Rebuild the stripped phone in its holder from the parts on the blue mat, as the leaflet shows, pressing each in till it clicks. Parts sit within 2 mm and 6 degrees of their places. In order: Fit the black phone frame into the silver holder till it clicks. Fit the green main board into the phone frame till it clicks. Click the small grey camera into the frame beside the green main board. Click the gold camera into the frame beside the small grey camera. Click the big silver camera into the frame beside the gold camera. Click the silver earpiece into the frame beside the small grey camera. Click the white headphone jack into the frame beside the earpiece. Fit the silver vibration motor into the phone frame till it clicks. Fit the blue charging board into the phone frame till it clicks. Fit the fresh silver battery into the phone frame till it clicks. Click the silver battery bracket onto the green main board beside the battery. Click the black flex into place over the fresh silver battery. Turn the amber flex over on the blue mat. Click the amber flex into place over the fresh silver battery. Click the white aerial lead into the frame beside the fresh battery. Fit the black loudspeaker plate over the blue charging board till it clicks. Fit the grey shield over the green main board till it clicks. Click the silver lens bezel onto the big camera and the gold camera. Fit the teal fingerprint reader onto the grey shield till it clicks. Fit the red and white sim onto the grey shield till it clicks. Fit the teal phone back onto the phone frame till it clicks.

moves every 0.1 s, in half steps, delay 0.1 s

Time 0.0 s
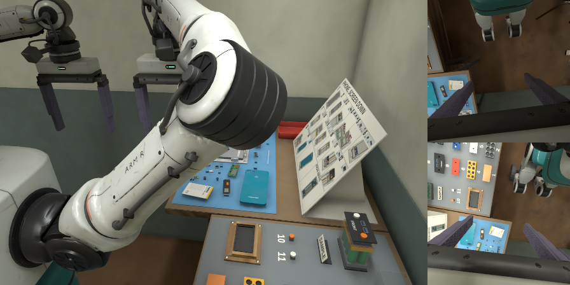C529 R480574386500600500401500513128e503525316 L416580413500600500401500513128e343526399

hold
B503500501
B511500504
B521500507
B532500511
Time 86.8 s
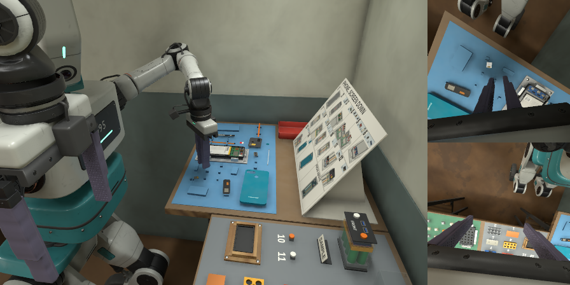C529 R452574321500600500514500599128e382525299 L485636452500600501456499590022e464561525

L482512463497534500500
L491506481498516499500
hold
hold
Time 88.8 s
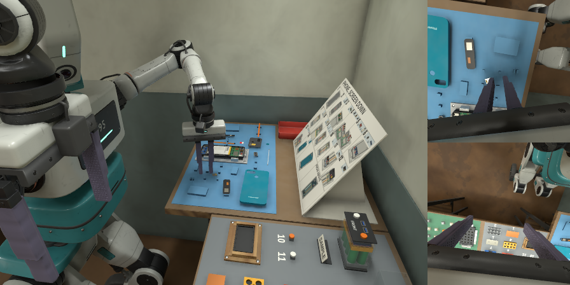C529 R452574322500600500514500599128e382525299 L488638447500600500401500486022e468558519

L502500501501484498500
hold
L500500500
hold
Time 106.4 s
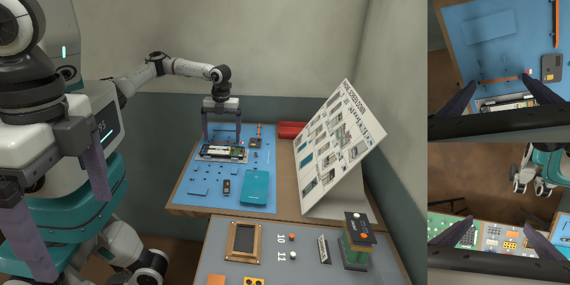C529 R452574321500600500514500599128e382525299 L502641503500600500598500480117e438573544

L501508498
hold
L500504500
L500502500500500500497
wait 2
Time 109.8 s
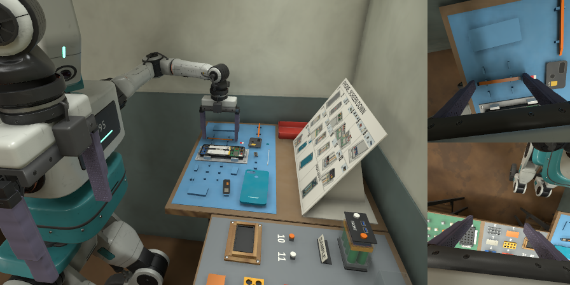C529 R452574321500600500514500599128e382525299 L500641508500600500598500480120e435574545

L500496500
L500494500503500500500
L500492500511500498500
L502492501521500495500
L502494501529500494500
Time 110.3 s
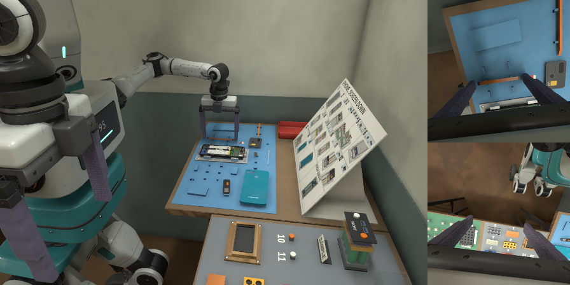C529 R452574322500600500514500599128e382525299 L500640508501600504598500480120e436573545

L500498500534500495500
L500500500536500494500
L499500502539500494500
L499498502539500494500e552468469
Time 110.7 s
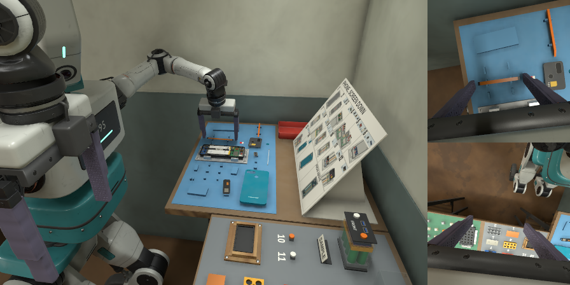C529 R452574321500600500514500599128e382525299 L501639508506596528598500480120e442569541

L500498500536500494500
L500498500536500494500
L500500500539500494500
L502498501539500494500
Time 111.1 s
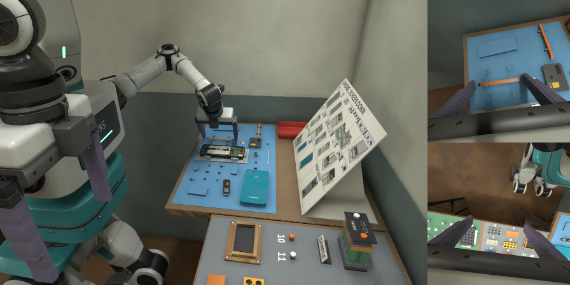C529 R452574321500600500514500599128e382525299 L500638508512581558598500480120e458562530

L500498500536500494500
L499500502534500495500
L500500500531500495500e549502449
L500498500517500497500
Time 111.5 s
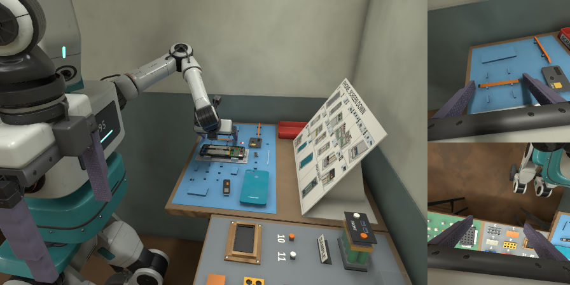C529 R452574321500600500514500599128e382525299 L501638509515564576598500480120e468561521

L500498500506500499500
hold
hold
L500506500
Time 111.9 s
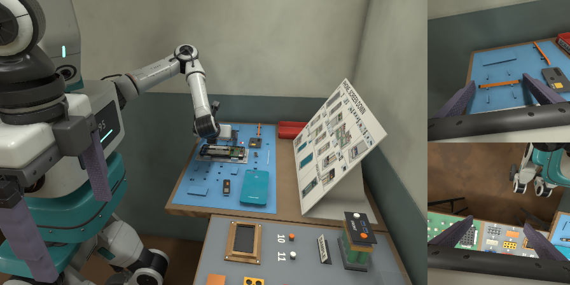C529 R452574322500600500514500599128e382525299 L500638508516557581598500480120e471562517

L500510500
L500508500
L500506500500500500497
L500502500500500500496
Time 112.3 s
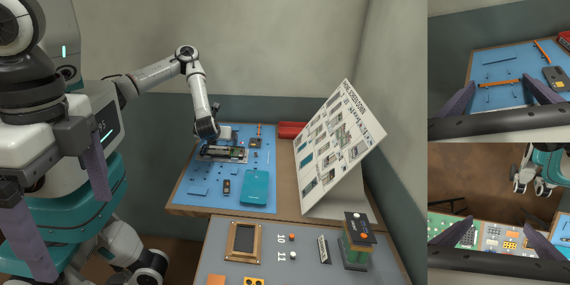C529 R452574321500600500514500599128e382525299 L501639509516557581598500480120e472562516

hold
L500500500
L500500500500500500497
hold
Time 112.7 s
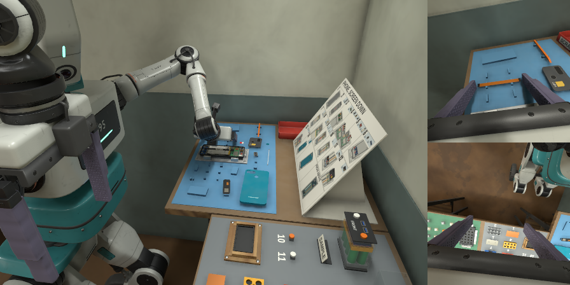C529 R452574321500600500514500599128e382525299 L501640509516557581598500480116e472563516

L500500500500500500497
hold
L500500500500500500497
hold
hold
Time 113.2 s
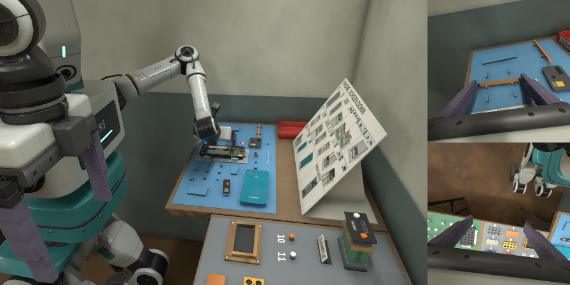C529 R452574321500600500514500599128e382525299 L501640509516557581598500480110e472563516

L500496500
L500492500
L500488500
L500484500499502502500
L500480500502508511500
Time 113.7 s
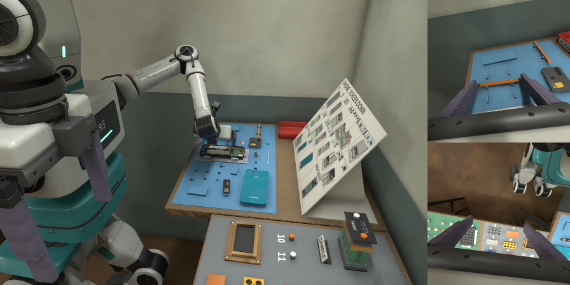C529 R452574321500600500514500599128e382525299 L501638509516557581598500480110e471562517

L500476500504516522500
L501472498506526536500e491474499
L500468500509534549500e492468494
L500464500513542561500
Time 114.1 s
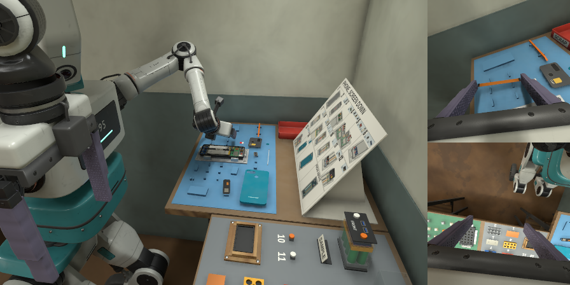C529 R452574321500600500514500599128e382525299 L501633508516558580593517469110e469558517

L500466500513548568500
L500470500513550571500
L500476500513552571500
L500482500513552571500
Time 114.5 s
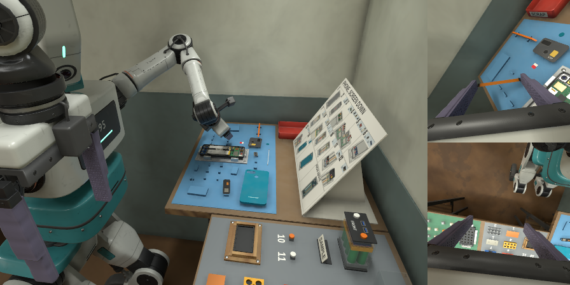C529 R452574321500600500514500599128e382525299 L501625508516557580558560445110e467552517

L500488500513550571500e495480494
L500494500515550572500e499482492
L500498500515550572500
L500504500512550573500
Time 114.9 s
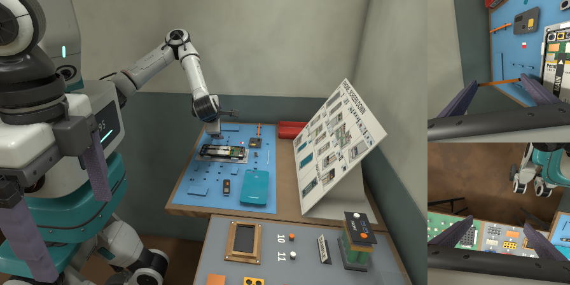C529 R452574321500600500514500599128e382525299 L501622508517557580495582443110e466548516

L500510500512552573500
L500516500513552571500
L500522500513550571500e509496484
L501530498513550571500e512498484
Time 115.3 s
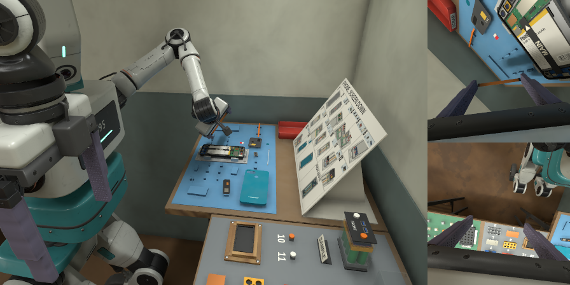C529 R452574321500600500514500599128e382525299 L500625508516557580433567466110e467547515

L501532498511550570500e513504485
L500534500510546564500
L499536502509540556500
L500532500507530542500
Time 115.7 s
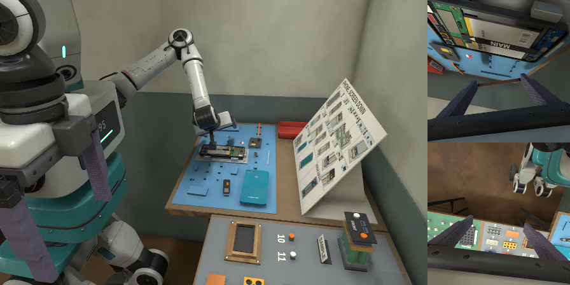C529 R452574321500600500514500599128e382525299 L501632508516557580403524503110e470548511

L500528500505520528500
L500522500502510514500
L498518499
L501512498500500500500
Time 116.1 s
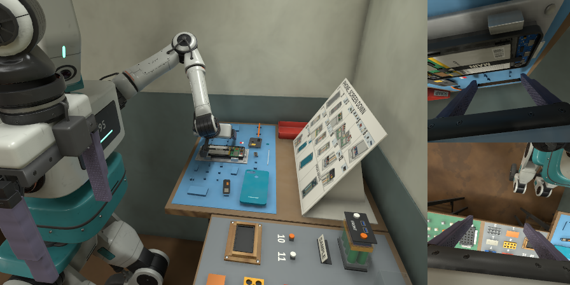C529 R452574321500600500514500599128e382525299 L501638508516557580402500520110e472551509

L500506500500500500509
L500502500
hold
hold
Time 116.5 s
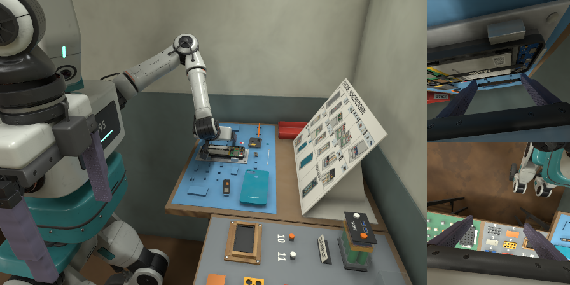C529 R452574321500600500514500599128e382525299 L500640508516557580402500520112e473552508

L500500500
hold
hold
L500496500
L500490500497500500500
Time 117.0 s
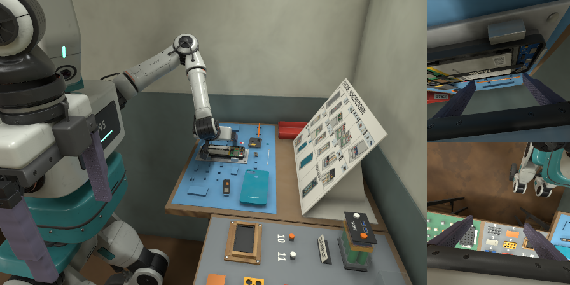C529 R452574321500600500514500599128e382525299 L501639508516557580402500520119e473551509

L500486500489500502500e475496534
L500482500479498502497e458504558
L499480502476490492500e452504559
L499482502476480482500
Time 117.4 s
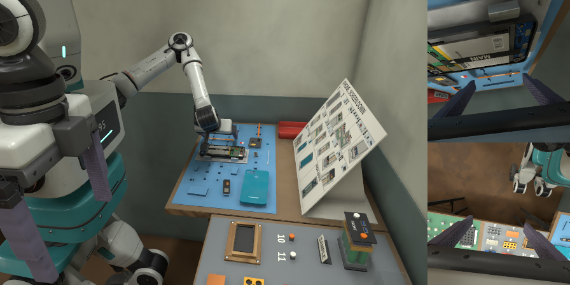C529 R452574322500600500514500599128e382525299 L500636508515568572401504517119e465551519

L500486500468464472500e452522557
L500492500459450465500e441540568
L500498503456444466497
L502498501456442468500
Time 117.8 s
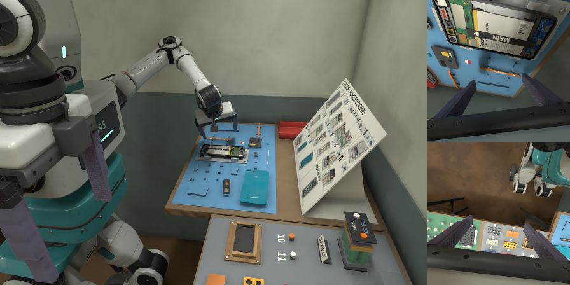C529 R452574322500600500514500599128e382525299 L500633508511582557404524484113e456556529

L500494500457438474497
L500488500458434477500
L500492497458432482497
L500500497459432488500
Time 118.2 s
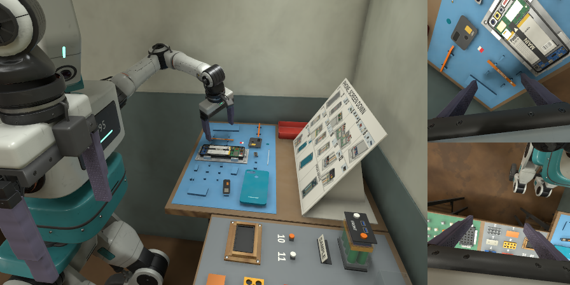C529 R452574321500600500514500599128e382525299 L501632508506595530430526433107e444564540

L500508500463436493497
L500512500467442498500
L501512498476454500497
L498512499486470502500
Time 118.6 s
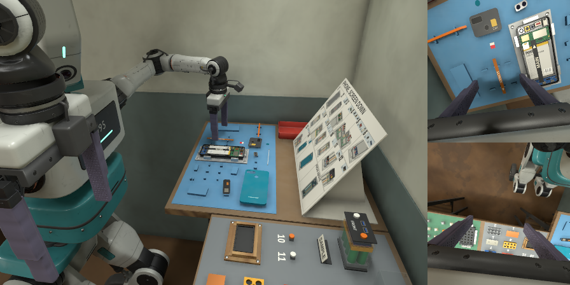C529 R452574322500600500514500599128e382525299 L501633508501600505471505404101e436571544

L498510499493486503497
L500508500
L500506500501500498497
L500502500
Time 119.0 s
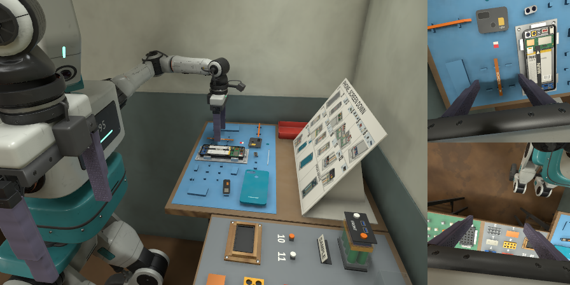C529 R452574321500600500514500599128e382525299 L500636508500600500481500402095e435572545

L500500500500502500497
hold
L500500500500500500497
hold
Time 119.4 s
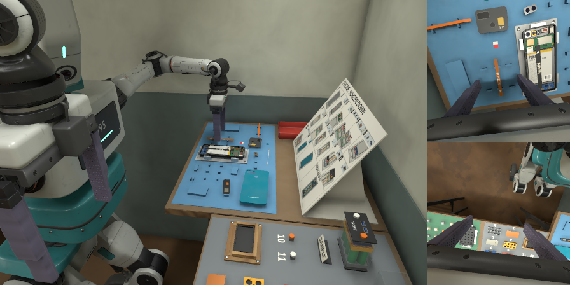C529 R452574321500600500514500599128e382525299 L500636508500600500480500402089e435572545

L500500500500500500497
hold
L500500500500500500497
hold
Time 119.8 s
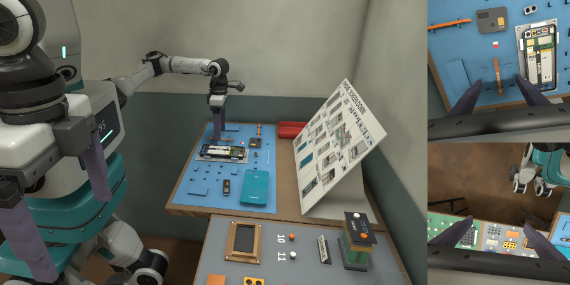C529 R452574321500600500514500599128e382525299 L500636508500600500480500402083e435573545

L500500500500500500497
hold
L500500500500500500497
hold
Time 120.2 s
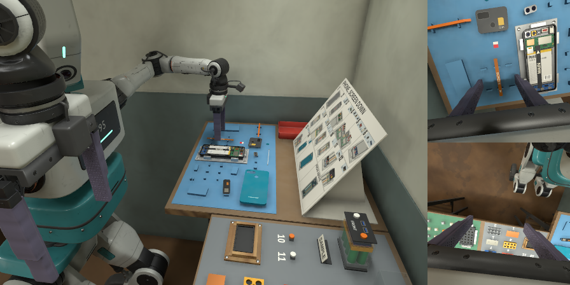C529 R452574321500600500514500599128e382525299 L500636508500600500480500402077e435573545

L500500500500500500497
hold
L500500500500500500497
hold
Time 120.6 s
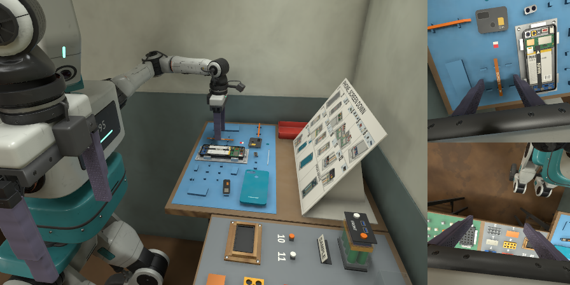C529 R452574321500600500514500599128e382525299 L500636508500600500480500402071e435573545

L500500500500500500497
hold
L500500500500500500497
hold
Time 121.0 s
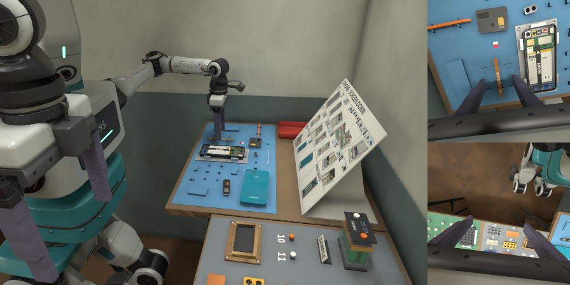C529 R452574321500600500514500599128e382525299 L500636508500600500480500402065e435573545

L500500500500500500497
hold
L500500500500500500497
hold
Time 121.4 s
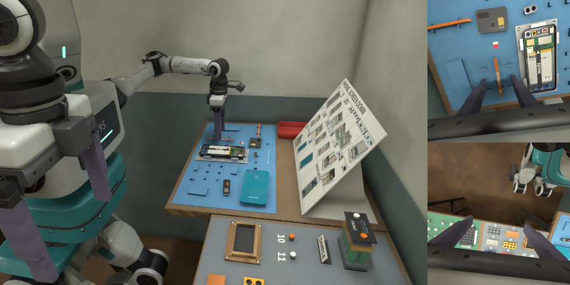C529 R452574321500600500514500599128e382525299 L500636508500600500480500402059e435573545

L500500500500500500497
hold
L500500500500500500497
hold
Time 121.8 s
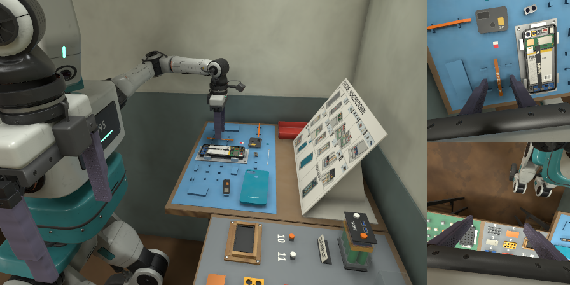C529 R452574321500600500514500599128e382525299 L500636508500600500480500402053e435573545

L500500500500500500497
hold
L500500500500500500497
hold
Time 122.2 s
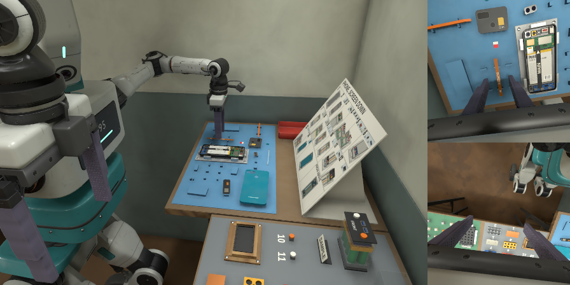C529 R452574321500600500514500599128e382525299 L500636508500600500480500402047e435573545

L500500500500500500497
hold
L500500500500500500497
hold
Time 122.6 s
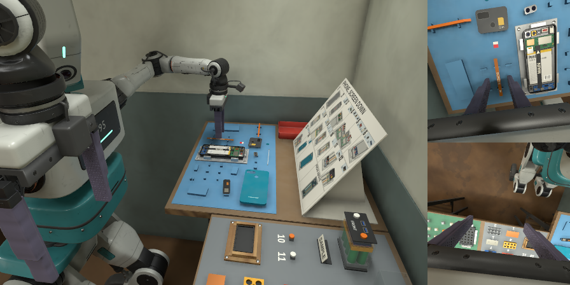C529 R452574321500600500514500599128e382525299 L500636508500600500480500402041e435573545

L500500500500500500497
hold
L500500500500500500497
hold
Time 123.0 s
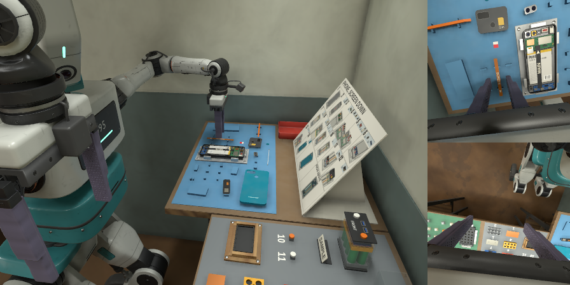C529 R452574321500600500514500599128e382525299 L500636508500600500480500402035e435573545

L502500501500500500494
L502504501
L500510500
L500520500
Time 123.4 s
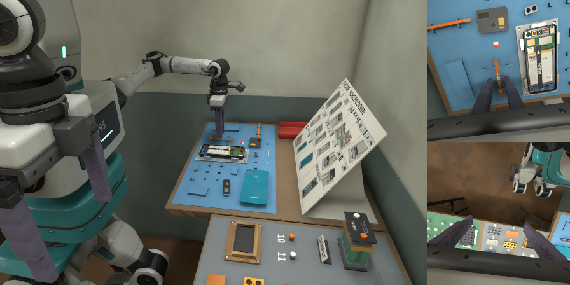C529 R452574321500600500514500599128e382525299 L501636508500600500480500402029e435573545

L500524500
L500520500
L500512500500500500480
hold
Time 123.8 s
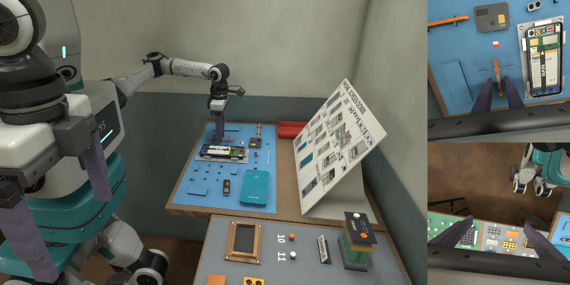C529 R452574321500600500514500599128e382525299 L501640508500600500480500402029e435573545

hold
hold
hold
L500500500500500500497
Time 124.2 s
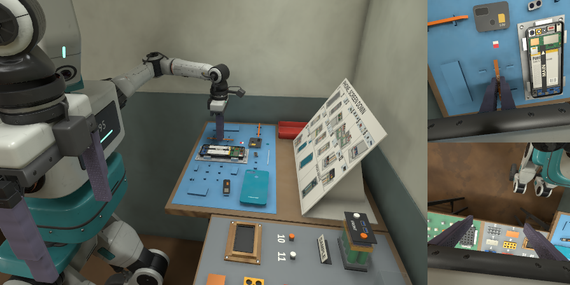C529 R452574321500600500514500599128e382525299 L501641508500600500480500402008e435573545

hold
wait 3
L500496500
L500486500
L500482497500508500500
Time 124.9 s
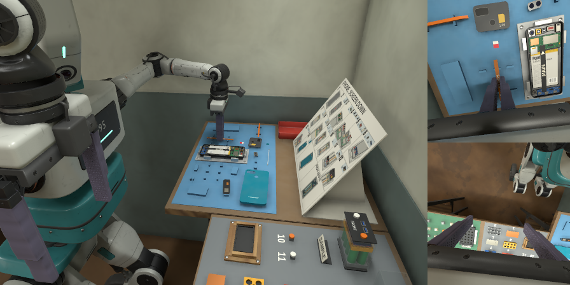C529 R452574321500600500514500599128e382525299 L501639508500600500480500402008e435573545

L499488492500524500500
L499492484500544500500
L499488477500566500500
L500488473500578500500
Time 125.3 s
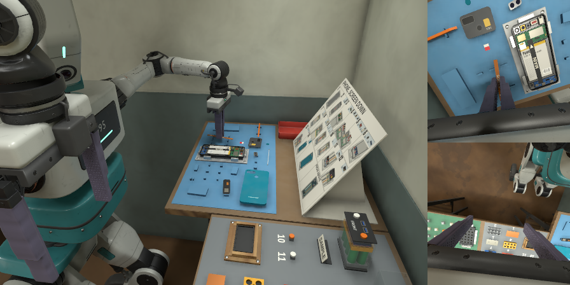C529 R452574321500600500514500599128e382525299 L500637506500600500456500410008e436573544

L499494470500582500500
L498498472500584500500
L498498472500584500500
L498498472499584502500
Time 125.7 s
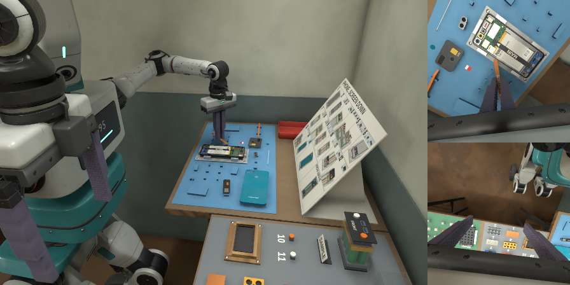C529 R452574321500600500514500599128e382525299 L500636499500600500411500454008e439571543

L499498470499582502500e515486493
L499498470500582500500e512482494
L500496473498584499500
L500498473500584500500
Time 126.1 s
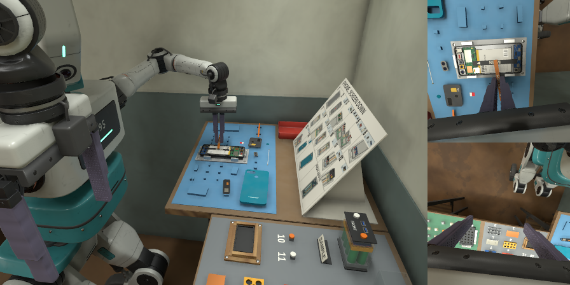C529 R452574321500600500514500599128e382524299 L499635493500600500401500516008e442569542

L498500472500582500500
L498500472500584500500
L499500470500584500500
L499500470499582502500e518488488
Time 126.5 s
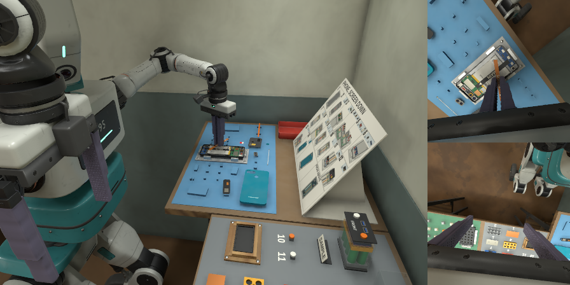C529 R452574321500600500514500599128e382525299 L499635487500600500431500572008e445568540

L498502472499582502500e519488487
L499502474500582500500e515488489
L499504474500578500500e517496490
L499502477500566500500e513496492
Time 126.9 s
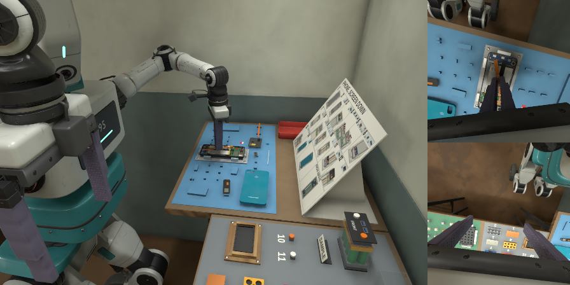C529 R452574321500600500514500599128e382525299 L499636480500600500486500599008e449565537

L499502484500546500500
L500500490500526500500
L501500496500512500500
hold
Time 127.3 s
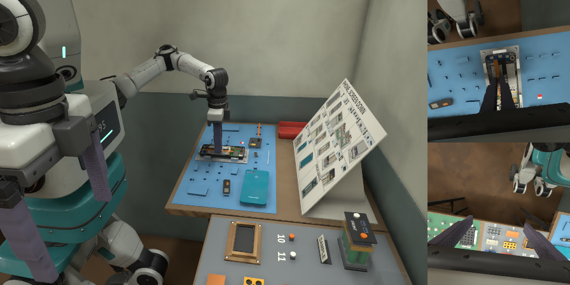C529 R452574321500600500514500599128e382525299 L498636477500600500517500599008e452564536

hold
L499504502
L499506502500498500506
L500506500
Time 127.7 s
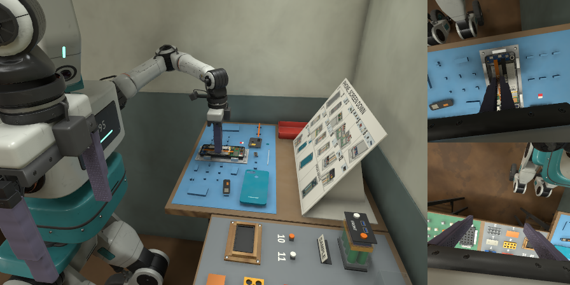C529 R452574321500600500514500599128e382525299 L498637477500600500517500599008e452565536

hold
hold
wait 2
L500498500
L500496500
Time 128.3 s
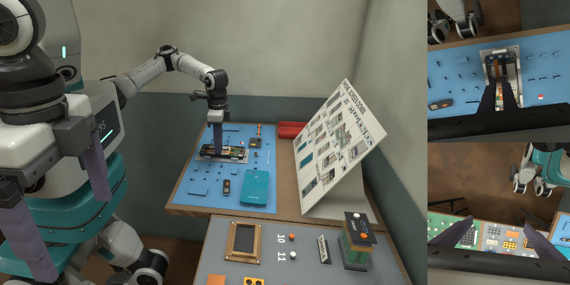C529 R452574321500600500514500599128e382525299 L499637477500600500517500599014e452565536

L500494500
L500494500
hold
hold
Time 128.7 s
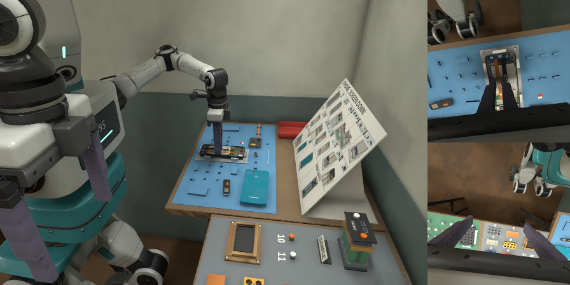C529 R452574321500600500514500599128e382525299 L499636477500600500517500599014e452565536

L500500500500500500486
hold
hold
hold
